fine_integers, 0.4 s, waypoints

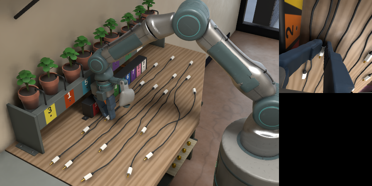R 602 138 12, -14 1 -99, -99 2 14, 11. Base. Camera -9 1009 886, 39 -71 -58, -87 -49 1
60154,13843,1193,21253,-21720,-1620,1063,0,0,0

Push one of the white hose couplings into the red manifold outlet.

59056,13971,3400,19866,-22934,-1866,19,-3,-2,1
